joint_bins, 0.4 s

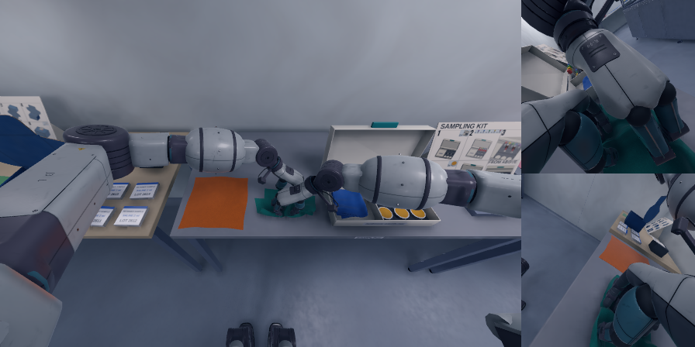R joints 79 57 -99 118 84 -38 -31, 475 -106 21, 0 1 -100, 8 100 1, 29, tips 22 32 153, 30 83 155, 6 80 155. L joints 86 26 -102 97 90 -40 -30, 565 -124 20, 1 0 -100, 8 100 0, 27, tips 21 -34 153, 29 -85 154, 6 -80 155. Torso joints 546. Base. Head 0 50. Camera 135 0 670, 64 0 -77, 0 -100 0

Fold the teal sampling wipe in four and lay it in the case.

129 129 129 130 128 127 129 0 129 153 121 128 110 124 129 122 125 129 129 128 130 128 127 130 0 130 101 121 128 143 125 128 135 125 128 128 128 128 128 128
